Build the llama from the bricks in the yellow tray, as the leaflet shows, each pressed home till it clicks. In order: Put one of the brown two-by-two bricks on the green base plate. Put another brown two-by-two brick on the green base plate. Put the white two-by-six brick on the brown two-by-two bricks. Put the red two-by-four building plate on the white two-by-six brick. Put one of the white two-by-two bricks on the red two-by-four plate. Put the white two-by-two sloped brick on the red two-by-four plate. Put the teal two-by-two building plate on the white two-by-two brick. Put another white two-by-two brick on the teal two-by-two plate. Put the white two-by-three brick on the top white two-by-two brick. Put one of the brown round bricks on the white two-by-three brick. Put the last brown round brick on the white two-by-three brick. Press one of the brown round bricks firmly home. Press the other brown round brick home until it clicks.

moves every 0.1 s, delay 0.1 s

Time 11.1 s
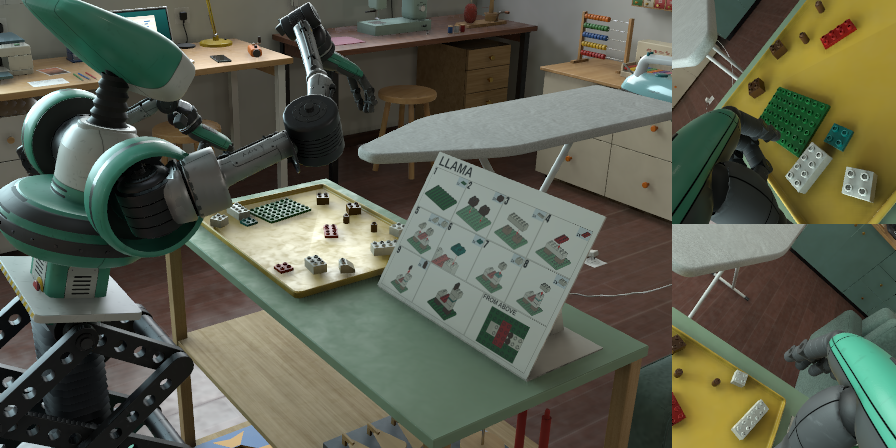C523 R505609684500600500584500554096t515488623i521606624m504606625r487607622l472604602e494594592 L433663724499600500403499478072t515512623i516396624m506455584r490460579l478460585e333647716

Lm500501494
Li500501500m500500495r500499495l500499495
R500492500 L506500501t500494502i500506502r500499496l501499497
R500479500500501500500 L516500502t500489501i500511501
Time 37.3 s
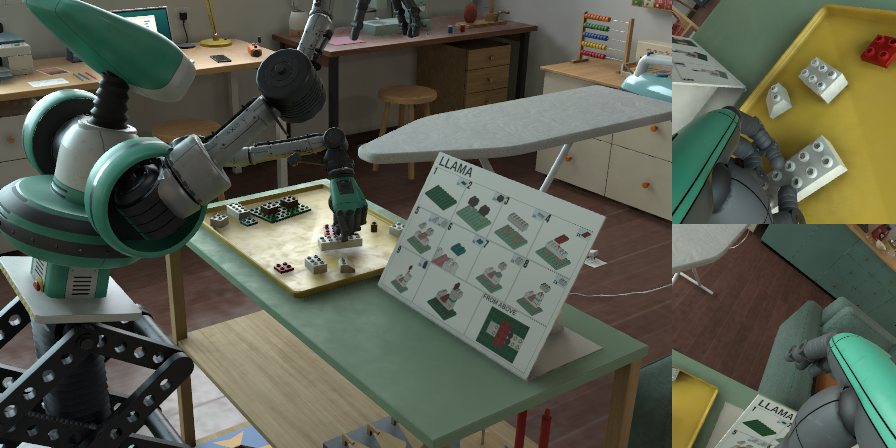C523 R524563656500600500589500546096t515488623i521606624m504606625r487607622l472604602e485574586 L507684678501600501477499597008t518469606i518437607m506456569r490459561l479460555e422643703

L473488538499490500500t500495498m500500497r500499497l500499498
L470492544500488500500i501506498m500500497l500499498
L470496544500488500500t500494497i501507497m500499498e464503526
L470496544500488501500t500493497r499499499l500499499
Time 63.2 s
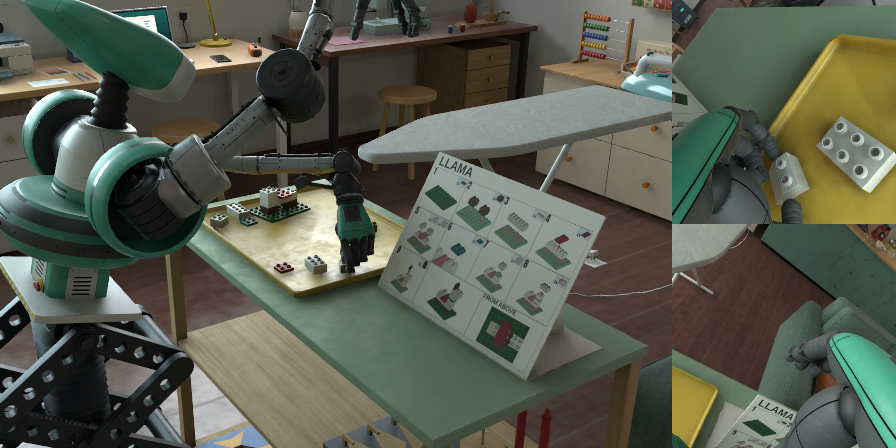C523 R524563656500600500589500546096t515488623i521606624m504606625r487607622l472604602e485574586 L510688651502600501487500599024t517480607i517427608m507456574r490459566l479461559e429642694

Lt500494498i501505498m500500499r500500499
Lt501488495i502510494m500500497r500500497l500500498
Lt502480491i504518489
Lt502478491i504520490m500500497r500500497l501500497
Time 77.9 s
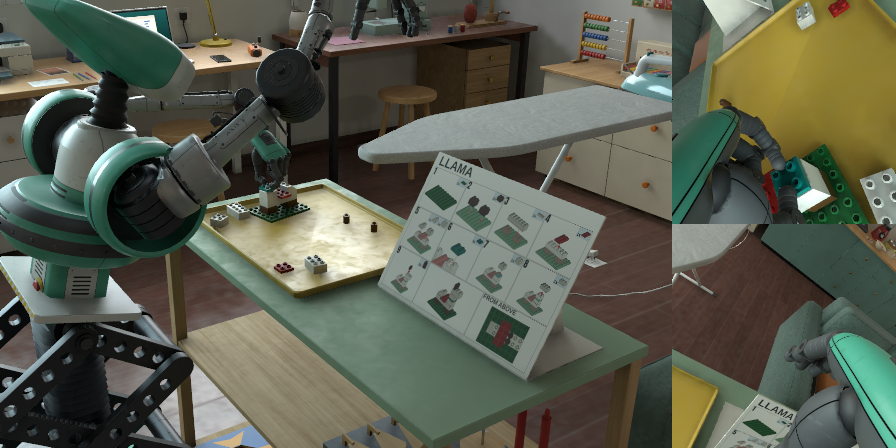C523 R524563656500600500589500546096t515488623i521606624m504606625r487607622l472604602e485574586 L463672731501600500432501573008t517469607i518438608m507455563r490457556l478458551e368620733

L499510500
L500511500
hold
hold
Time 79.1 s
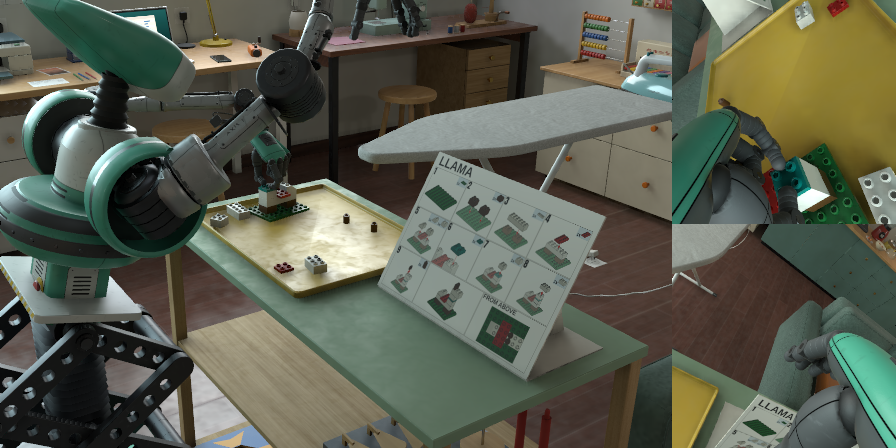C523 R524563656500600500589500546096t515488623i521606624m504606625r487607622l472604602e485574586 L463672731500600500432500573008t517469607i518438608m507455563r490457556l478458551e368620733

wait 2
L500500500t500495498i500504498
Lt500500499i500501500
Lt500501500i500499500
L499497499t500502500i500498500
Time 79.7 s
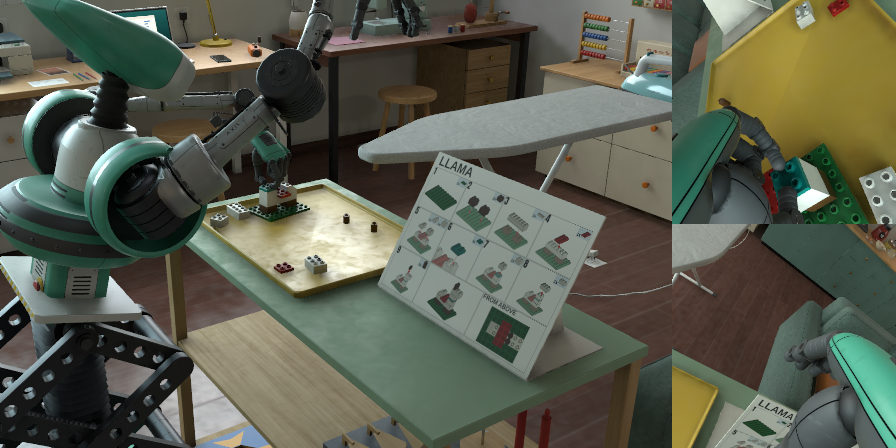C523 R524563656500600500589500546096t515488623i521606624m504606625r487607622l472604602e485574586 L463672731500600500432500573008t517470607i518438608m507455563r490457556l478458551e368620733

L498489498500501500500t500503500i500497500
L495483497500504500500t500503500i500496500m500501502r500501502l500501501
L491486494500510500500i499497500m500501506l500501503
L486495491500516500500r500502506l501502506
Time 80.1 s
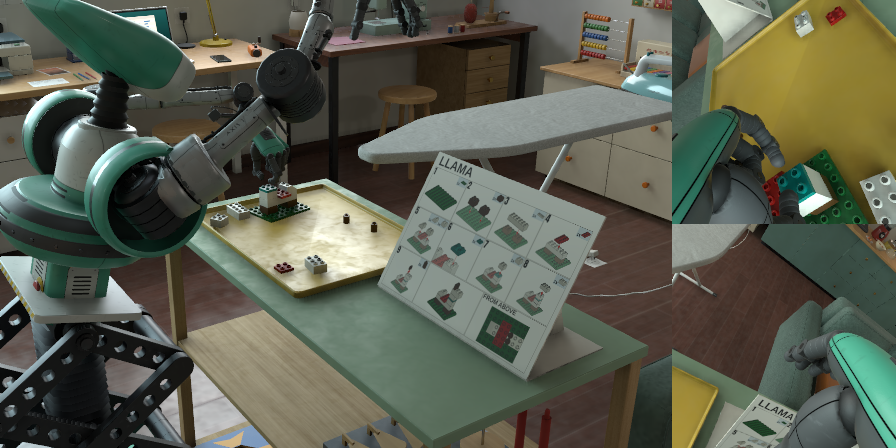C523 R524563656500600500589500546096t515488623i521606624m504606625r487607622l472604602e485574586 L462668731501600500435500576013t517473607i518434608m507456564r490458557l478459551e367620733

L485502490500519500500m500500506r500501504
L485506490500519500500t500499500m500500506l501500502e500499500
L485507490500519501500r500500502l500500502
L485507490500519501500l501501502
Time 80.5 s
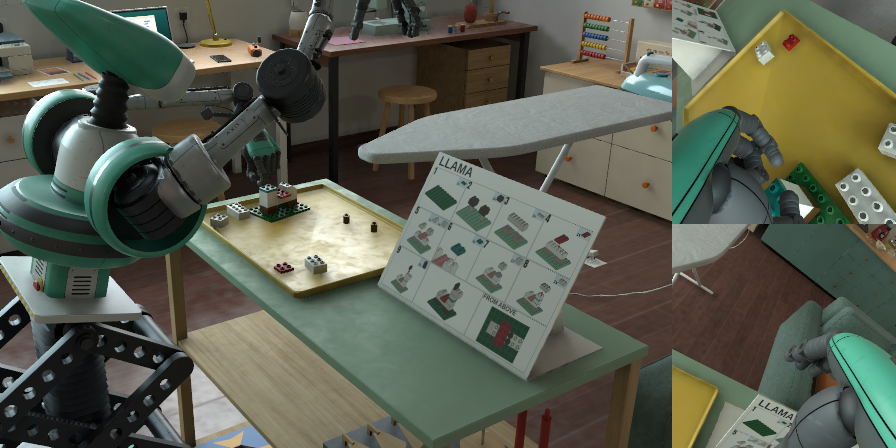C523 R524563656500600500589500546096t515488623i521606624m504606625r487607622l472604602e485574586 L456669727501600500456500590013t517473607i517433608m507456572r490459562l479460556e367620733

L485508491500520501500r500500502l501501502
L485508491500520500500r500500502l500500502
L485508491500519500500r500500502
L485508490500519501500
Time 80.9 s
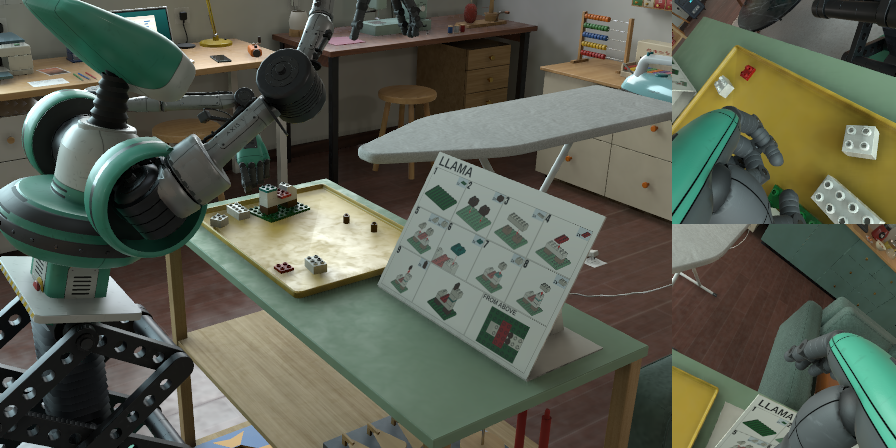C523 R524563656500600500589500546096t515488623i521606624m504606625r487607622l472604602e485574586 L450672723501600500483500599013t517472607i517433608m507456574r490459565l479461559e367620733

L485508490500519501500
L486508491500519500500
L486508491500519500500r500501501
L486508490500519501500e502499500
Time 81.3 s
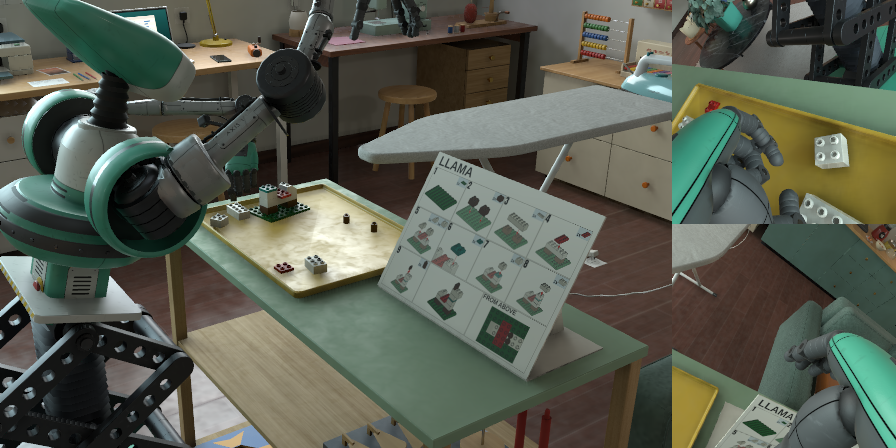C523 R524563656500600500589500546096t515488623i521606624m504606625r487607622l472604602e485574586 L445675720501600500506500600013t517472607i517433608m507456574r490459565l478461560e368622733

L485508490500519501500
L486507491500519500500
L486508491500519500500
L487507491500518500500
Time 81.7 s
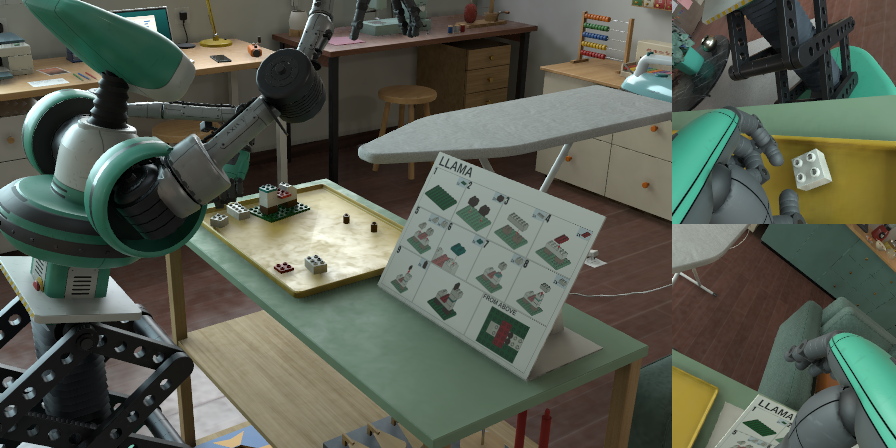C523 R524563656500600500589500546096t515488623i521606624m504606625r487607622l472604602e485574586 L438679715501600500536500593013t517472607i517433608m507456574r490460566l478461560e368622733

L491504494500512500500
hold
L499500500
hold
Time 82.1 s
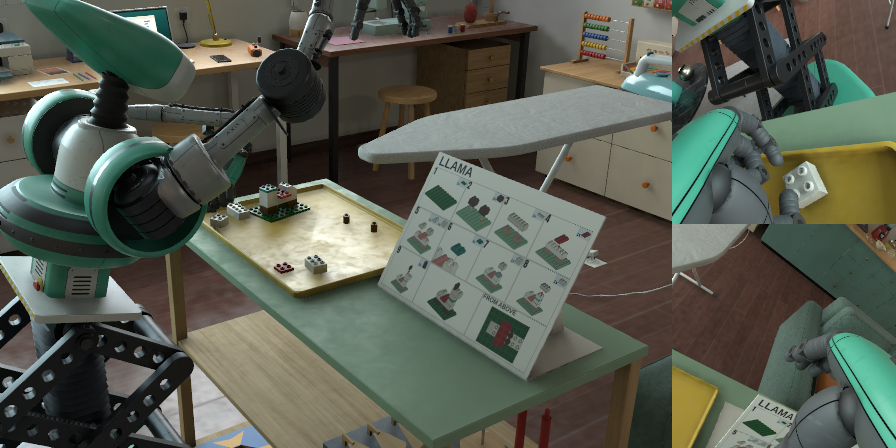C523 R524563656500600500589500546096t515488623i521606624m504606625r487607622l472604602e485574586 L435680714501600500549500587013t517472607i517433608m507456574r490460566l478461560e368623733

hold
hold
L500504500500500501500
L500509500
L500512500500500501500
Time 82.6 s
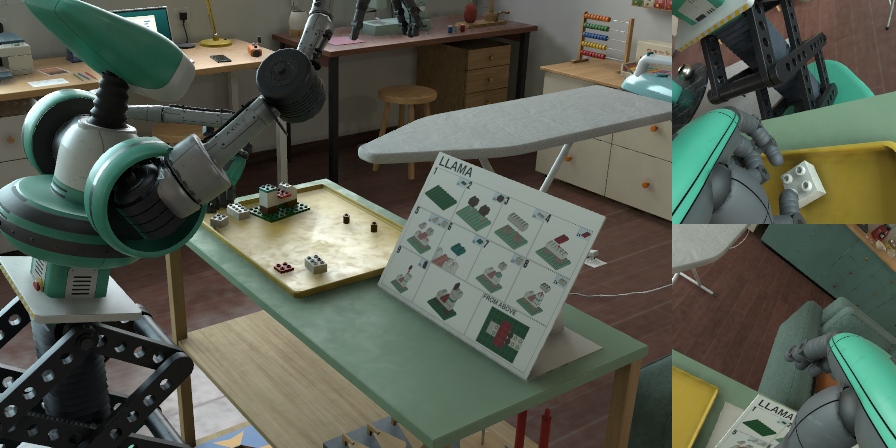C523 R524563656500600500589500546096t515488623i521606624m504606625r487607622l472604602e485574586 L435682714500600500549500587013t517472607i517433608m507456574r490460566l478461560e368623733

L500511500
L500507500
L500503500
L500501500
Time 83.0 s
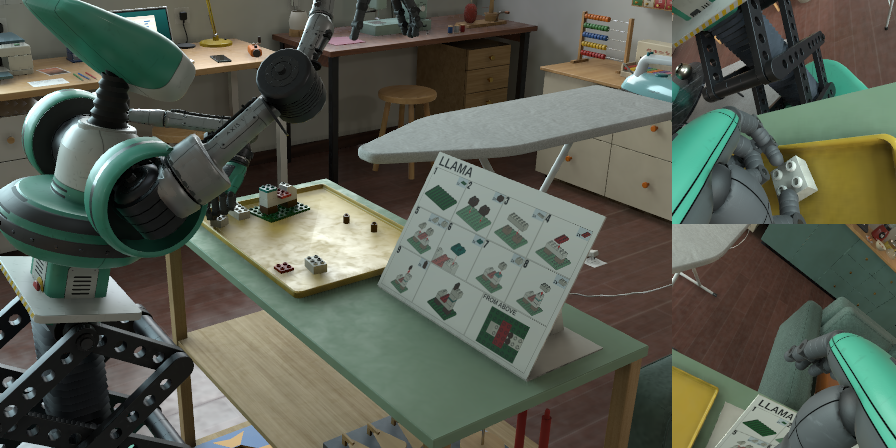C523 R524563656500600500589500546096t515488623i521606624m504606625r487607622l472604602e485574586 L435685714500600500549500587013t517472607i517433608m507456574r490460566l478461560e369624733

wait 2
Lt500497500i500503500
Lt500495500i501505500
Li501505500
Li500505500
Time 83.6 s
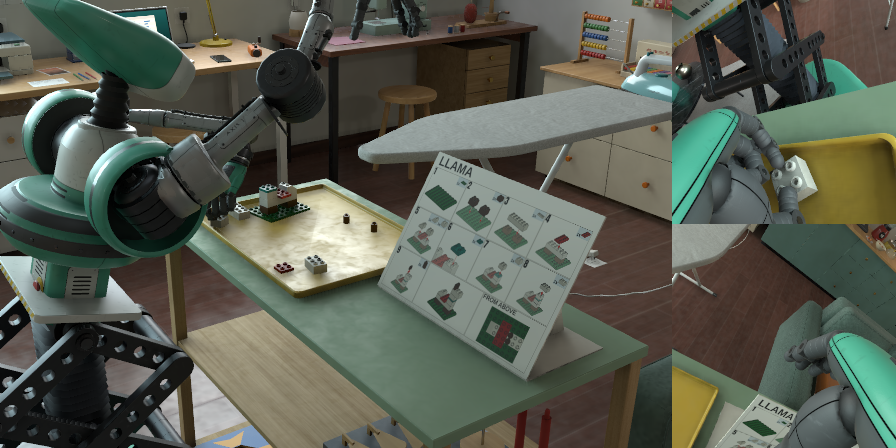C523 R524563656500600500589500546096t515488623i521606624m504606625r487607622l472604602e485574586 L435686714500600500549500587008t517470607i518437608m507456574r490460566l478461560e369624733

Lt500500498i500502499r500500499
Lt501497497i501504497m500500498r500500498l501500498
Lt501495497i501505497m500500497r500500497
Lt500497499i500503499m500500497r500500497l501500497
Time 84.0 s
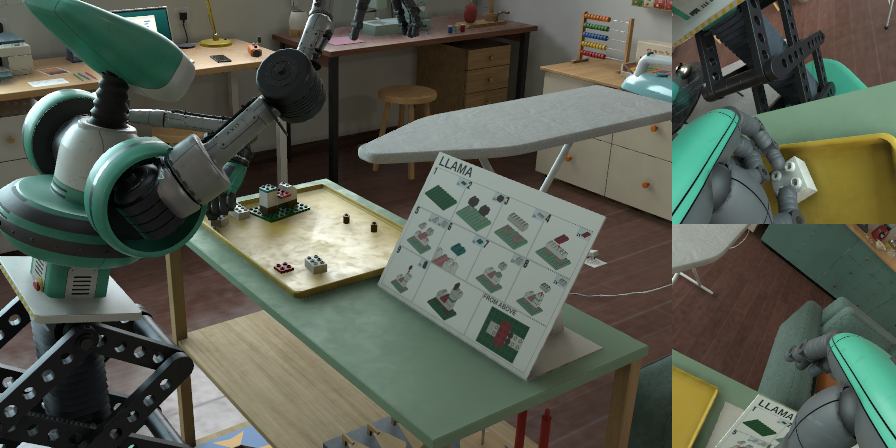C523 R524563656500600500589500546096t515488623i521606624m504606625r487607622l472604602e485574586 L435686714500600500549500587008t518470606i518438607m507456572r490460565l479461558e369624733

L500499499t500499499i500502499m500500497r500500497
L500497499m500500497r500500497l500500498
L500495500m500500497r500500497l500500498
L501488501500498500500t500497499i501504499m500500497l500499498
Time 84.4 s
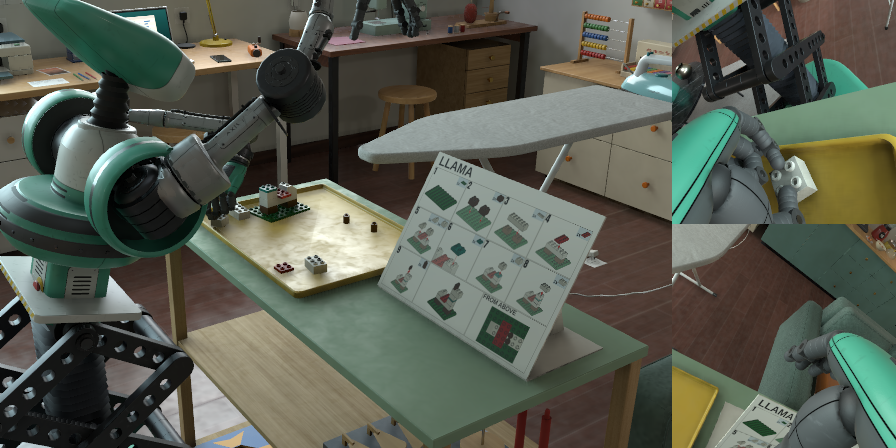C523 R524563656500600500589500546096t515488623i521606624m504606625r487607622l472604602e485574586 L435685714500600500549500587008t518469606i518438608m507456568r490460561l479461556e369624733

L503482502500495500500
L506480504500489500500m500499498r500499499l500499499
L510482506500484500500e498492501
L513484508500481500500
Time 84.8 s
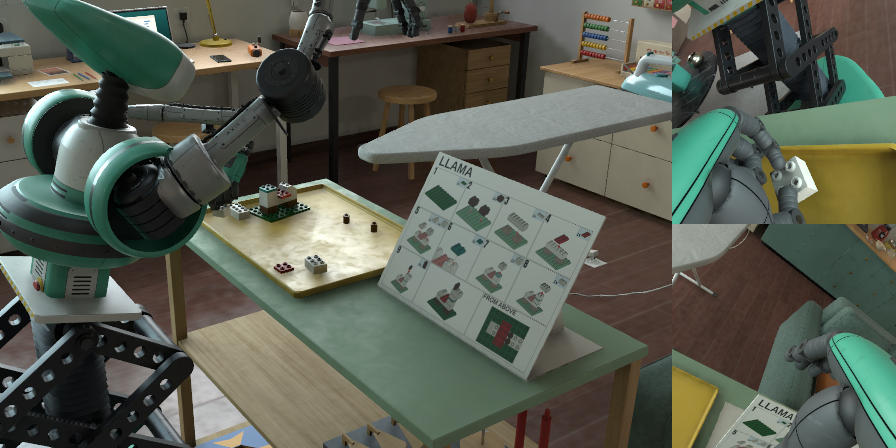C523 R524563656500600500589500546096t515488623i521606624m504606625r487607622l472604602e485574586 L437678715500600500539500592008t518470607i518438608m507456565r490460559l479460554e368623733

L515486510500480500500r499499499l500499499
L515487510500480500500
L516487510500480500500
L516488510501480500500
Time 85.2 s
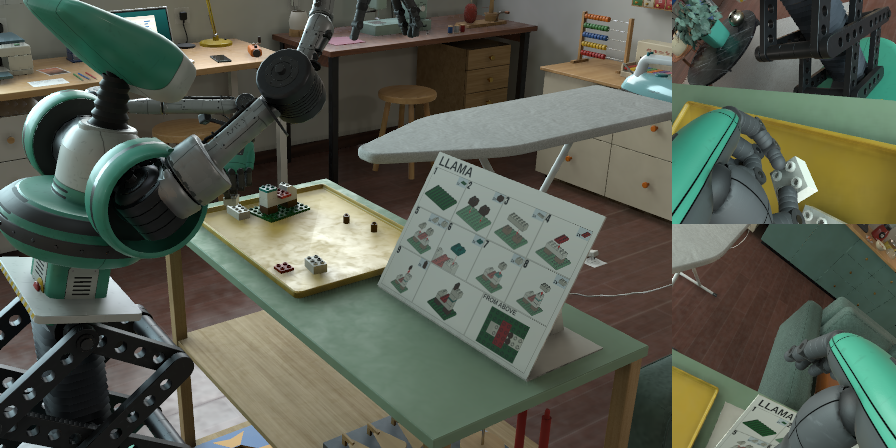C523 R524563656500600500589500546096t515488623i521606624m504606625r487607622l472604602e485574586 L443673719499600500512500599008t518470607i518438608m507455565r490459558l478459553e368621733

L516488511501480499500
L516488510501481499500
L516488511500480499500
L517489510500480500500
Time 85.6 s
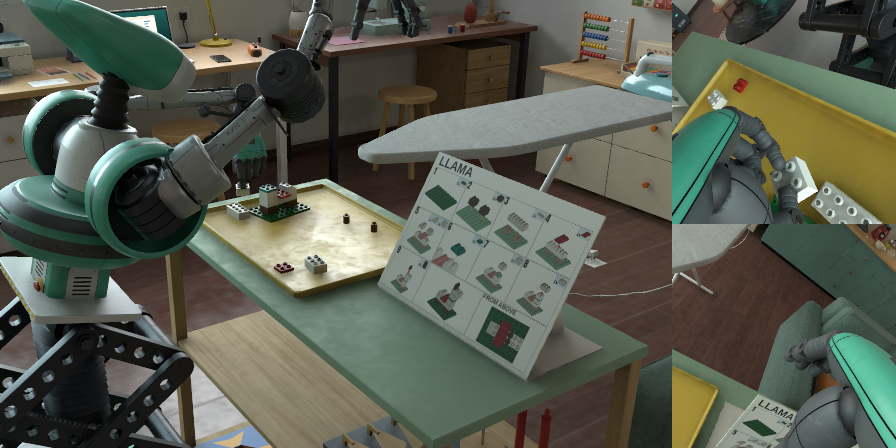C523 R524563656500600500589500546096t515488623i521606624m504606625r487607622l472604602e485574586 L450668723499600501484499599008t518470607i518438608m507455565r490459558l478459553e368620733

L516489510501480500500e500494500
L517489510501481499500e500493500
L517489511501480499500
L517491511500480499500r500499499
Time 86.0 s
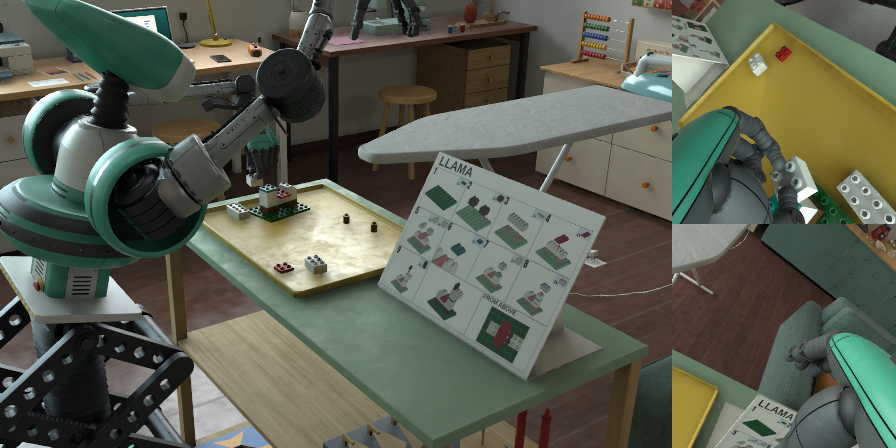C523 R524563656500600500589500546096t515488623i521606624m504606625r487607622l472604602e485574586 L457664727500600501457499590008t518470607i518438608m507455565r490459558l478459553e369618733

L517494511500481499500
L512503508500482499500
L507510505501485500500i501505497
L502509502501491500500
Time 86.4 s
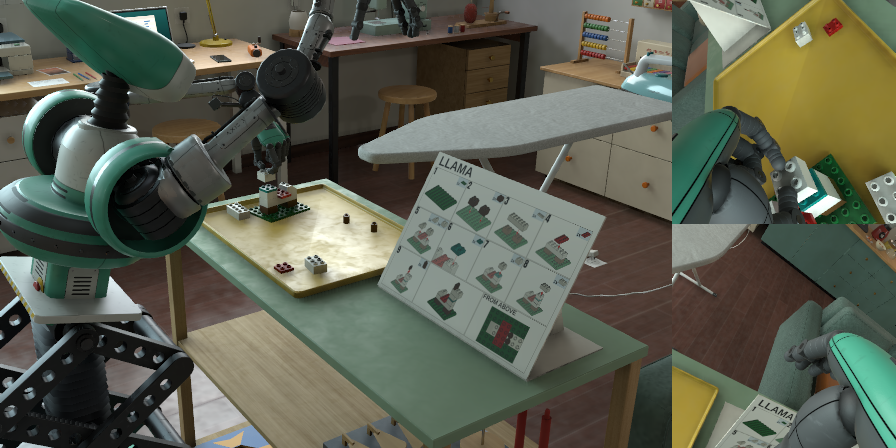C523 R524563656500600500589500546096t515488623i521606624m504606625r487607622l472604602e485574586 L463663731500600501435499576008t518470607i518438608m507455565r490458558l478459553e369618733

Li501504498
hold
L500500500i500504498
hold
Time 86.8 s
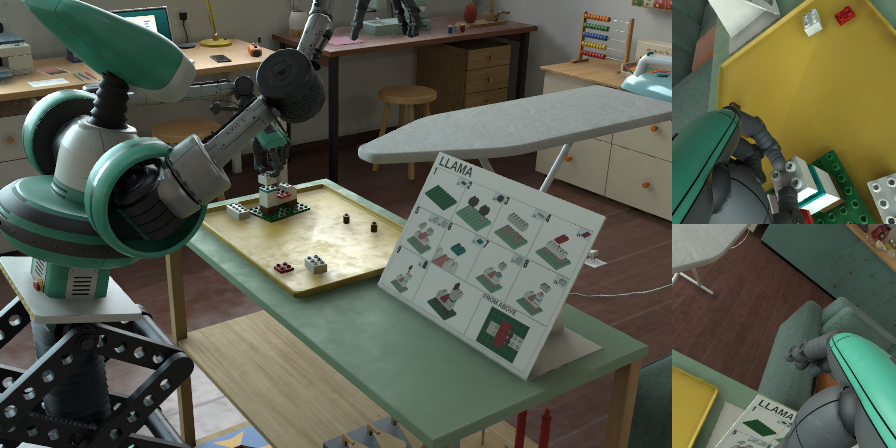C523 R524563656500600500589500546096t515488623i521606624m504606625r487607622l472604602e485574586 L463665732499600501431499573008t518470607i519438608m507455565r490458558l478459553e368618733

L500503500
L501505499499501501500
L501505499
L500503500
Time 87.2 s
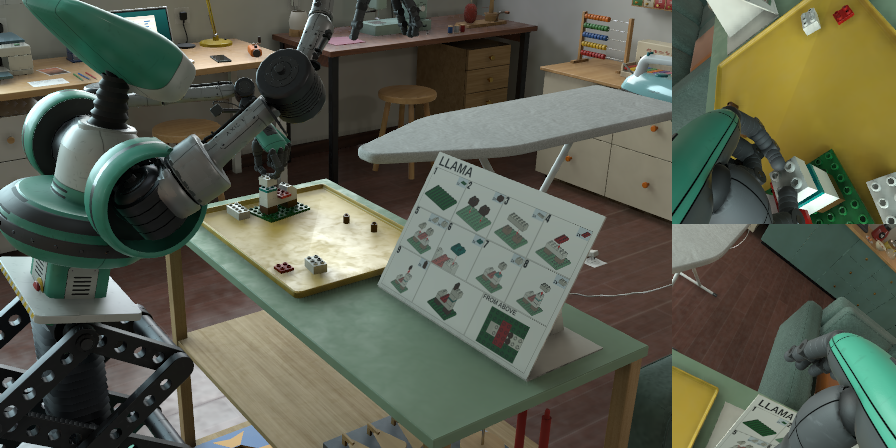C523 R524563656500600500589500546096t515488623i521606624m504606625r487607622l472604602e485574586 L464666731499600501432499573008t518470607i518438608m507455565r490458558l478459553e368619733

L499502500
L499502500
L500503500
L500505500
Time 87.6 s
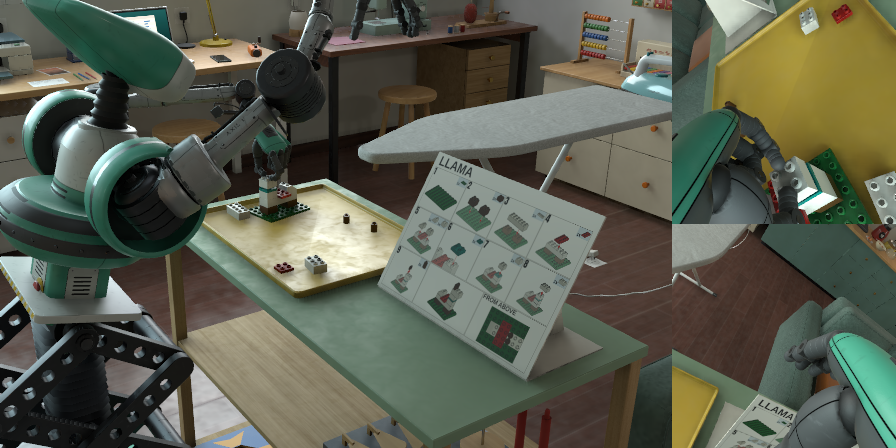C523 R524563656500600500589500546096t515488623i521606624m504606625r487607622l472604602e485574586 L463667732499600501432499573008t518470607i518438608m507455565r490458558l478459553e368619733

L500506500t500496498i501505498
L500508500t500495498i501506498m500500499r500499499l500500499
L500511500m500500498
L500512500t500494497i501508497r500499499l500500499
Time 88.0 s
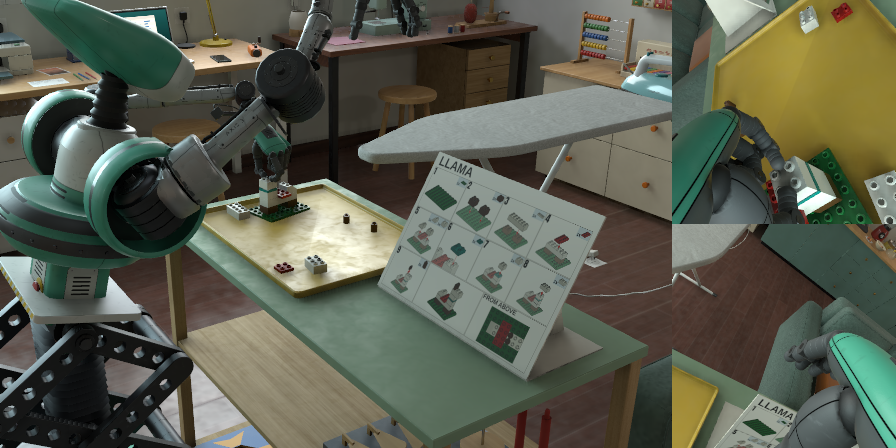C523 R524563656500600500589500546096t515488623i521606624m504606625r487607622l472604602e485574586 L463668732499600501432499573008t517470606i518438607m507455565r490457557l478459552e369619733

Lt500493497
Lt500492497r500500499
L500506500t501492497
L500503500
L500500500
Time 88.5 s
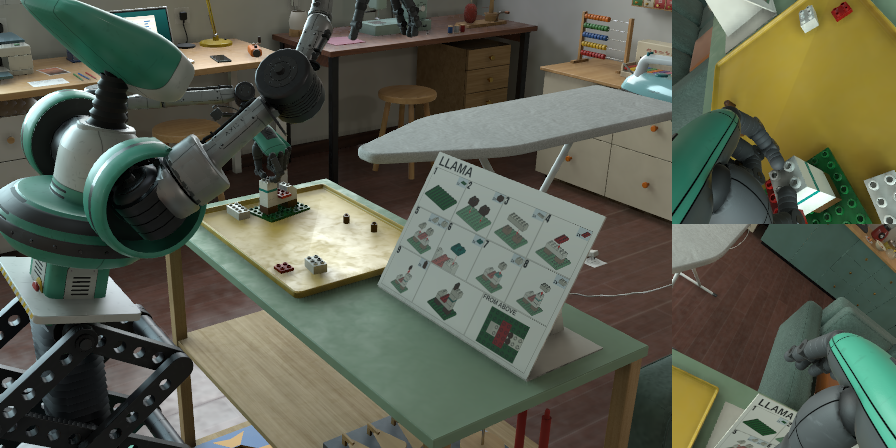C523 R524563656500600500589500546096t515488623i521606624m504606625r487607622l472604602e485574586 L463668732500600501432499573008t517470606i518438607m507455563r490457556l478459551e368620733

L500498500
L500498500
Lt501493496i501507497
L500498499t501495497i501505498
